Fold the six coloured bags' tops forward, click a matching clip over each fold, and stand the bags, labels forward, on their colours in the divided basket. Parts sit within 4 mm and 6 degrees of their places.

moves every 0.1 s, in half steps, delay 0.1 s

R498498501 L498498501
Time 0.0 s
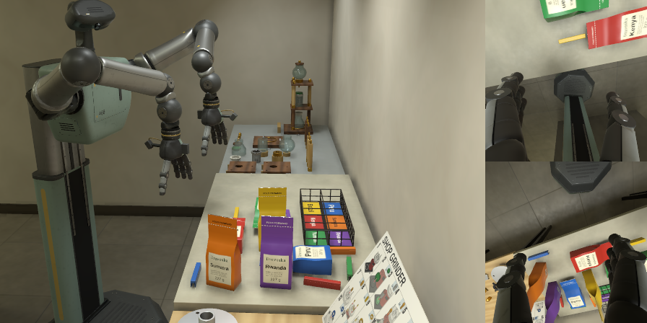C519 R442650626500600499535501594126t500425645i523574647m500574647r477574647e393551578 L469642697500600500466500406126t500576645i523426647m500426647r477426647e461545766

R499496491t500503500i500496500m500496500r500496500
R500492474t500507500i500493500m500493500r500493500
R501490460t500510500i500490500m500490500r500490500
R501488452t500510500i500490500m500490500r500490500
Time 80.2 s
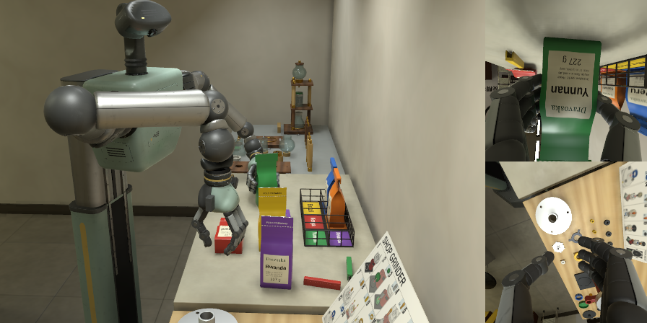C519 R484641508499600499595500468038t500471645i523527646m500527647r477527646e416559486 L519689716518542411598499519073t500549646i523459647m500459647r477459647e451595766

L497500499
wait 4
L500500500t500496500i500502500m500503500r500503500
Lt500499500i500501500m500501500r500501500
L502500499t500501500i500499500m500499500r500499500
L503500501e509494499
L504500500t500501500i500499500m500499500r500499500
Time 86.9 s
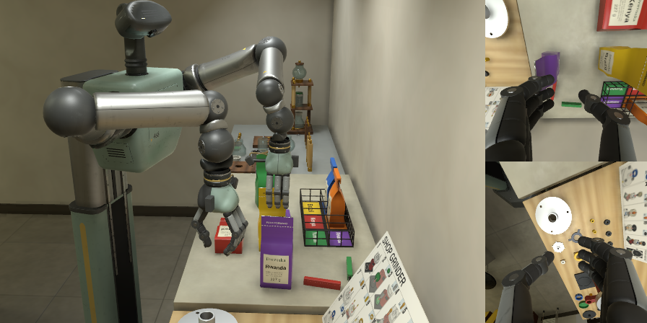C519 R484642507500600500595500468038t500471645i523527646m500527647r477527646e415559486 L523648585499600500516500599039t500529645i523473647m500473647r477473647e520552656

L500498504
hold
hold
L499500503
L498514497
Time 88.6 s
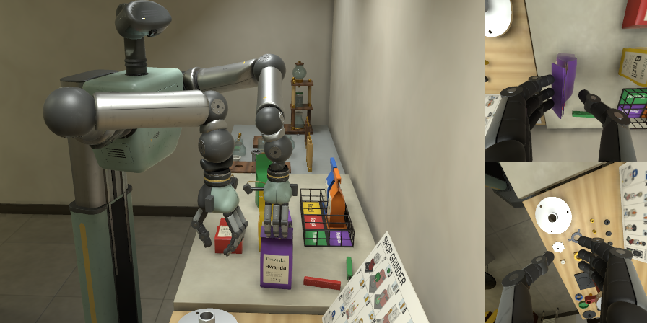C519 R484642507500600500595500468038t500471645i523527646m500527647r477527646e415559486 L521665573500600500516500599039t500529645i523473647m500473647r477473647e518564642

L501508521
hold
L499500505
hold
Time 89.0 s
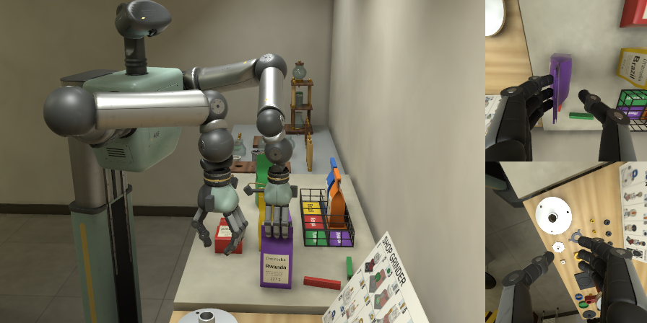C519 R484642507500600500595500468038t500471645i523527646m500527647r477527646e415559486 L521667576500600500516500599039t500529645i523473647m500473647r477473647e519564644

hold
L497472495t500501500i500499500m500498500r500498500
L498446492500498500500t500505500i500495500m500495500r500494500
L503434517500490500500t500508500i500492500m500492500r500491500
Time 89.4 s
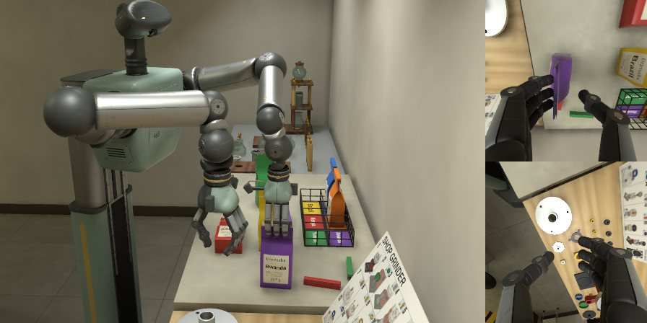C519 R484642507499600500595500468038t500471645i523527646m500527647r477527646e415559486 L521663575500600500516500599040t500530645i523472647m500472647r477472647e519563644

L509434555500480500500t500511500i500489500m500489500r500489500
L516436590500470500500t500512500i500488500m500488500r500489500e515454589
L520442616500462500500t500512500i500488500m500488500r500488500e509446606
L521452625500456500500t500513500i500488500m500488500r500488500e507456617
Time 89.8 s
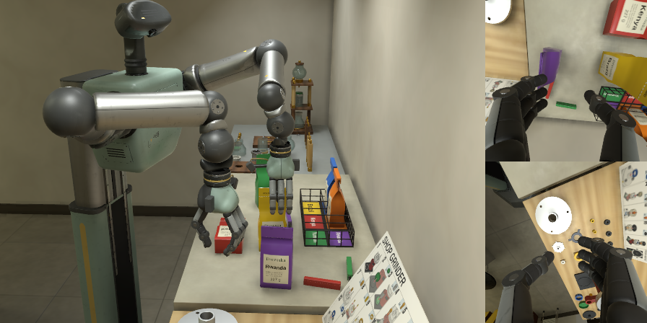C519 R484642507500600500595500468038t500471645i523527646m500527647r477527646e415559486 L524650588500600500499500600063t500541645i523460647m500460647r477460647e521554656

L521460629500452500500t500513500i500488500m500488500r500488500e504472621
L519474630500448500500t500513500i500488500m500488500r500488500e493474618
L518486631500446500500t500513500i500489500m500489500r500489500e486482618
L516502632500442500500t500512500i500489500m500489500r500489500e487504619
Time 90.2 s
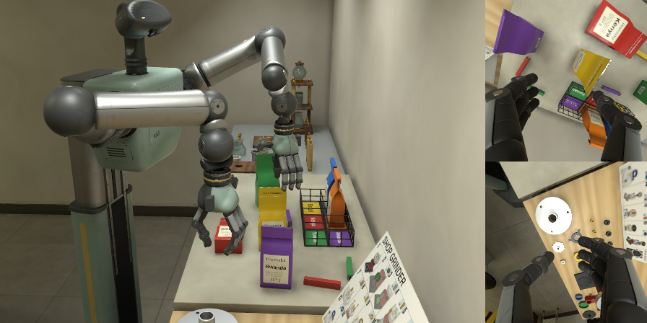C519 R484642507500600500595500468038t500471645i523527646m500527647r477527646e415559486 L529643615501600499463501593091t500555645i523446647m500446647r477446647e521546682

L515518631500442500500t500513499i500489499m500489499r500489499e488526612
L510538627500440500500t500513499i500489499m500489499r500489499e486540606
L504556616500440500500t500509500e485548595
L500574609502440499500i500496500m500496500
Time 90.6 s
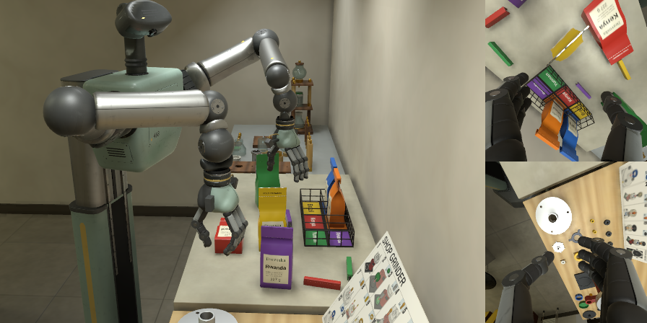C519 R483641507500600500595500468038t500471645i523527646m500527647r477527646e415559486 L532648642501600499426502568119t500569645i523432646m500432646r477432647e517550708

L495586601502442499500t500501500
L492594593499446498500
L489600583499448498500
L486606578499450498500e476584558
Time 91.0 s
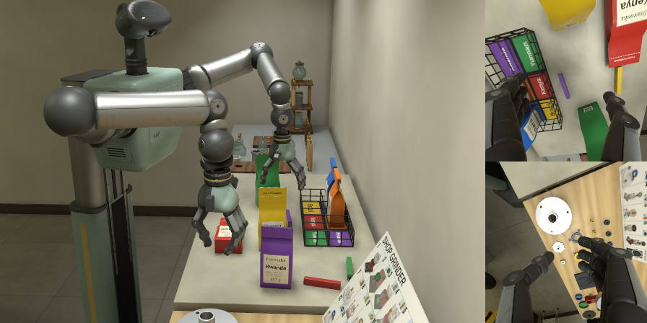C519 R484641507500600500595500468038t500471645i523527646m500527647r477527646e415559486 L531667663502600500405502531124t500571645i523430646m500430646r477430646e513564727

L487602568499458498500e476584549
L488588554499468498500e478572537
L490566534499478498500e486552520
L493534516e495530508
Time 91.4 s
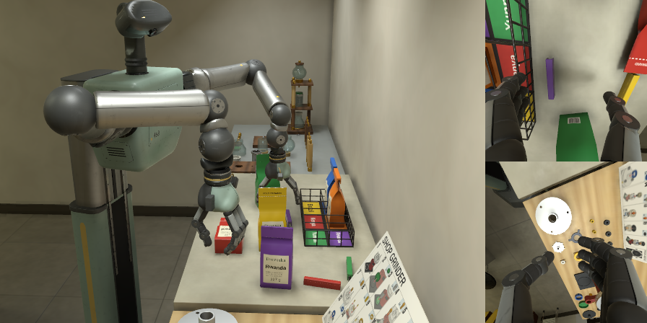C519 R484641508500600499595500468038t500471645i523527646m500527647r477527646e415559486 L528688677502600500400502502124t500571645i523430646m500430646r477430646e508581738

L498510504502496499500
hold
hold
hold
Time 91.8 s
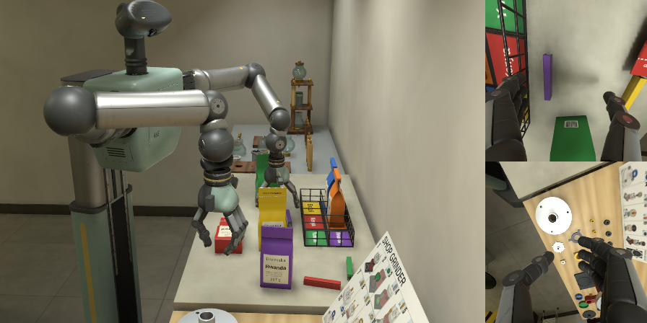C519 R484641507500600500595500468038t500471645i523527646m500527647r477527646e415559486 L528691678503600501400503499124t500571645i523430646m500430646r477430646e507584739

hold
L497498499
L498498497
hold
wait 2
